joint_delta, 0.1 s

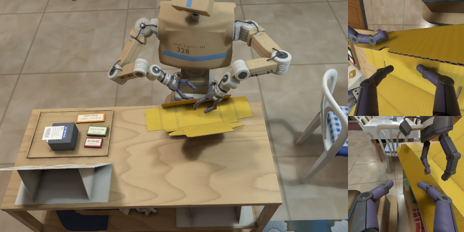R joints 54 30 -41 128 -70 -9 171, 328 1 896, 8 86 -51, 100 -10 0, 54, tips 0 -36 146, 0 34 146. L joints 101 32 -89 109 -57 4 94, 423 55 875, 15 -56 -82, -20 79 -58, 51, tips 0 32 146, 0 -36 147. Torso joints 370. Base. Camera 1399 57 2163, -58 -9 -81, -10 99 -4

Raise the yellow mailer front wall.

R407575565613567514505507t500500500i500507500 L494502497503502497498523t500523501i500499500 B500500500
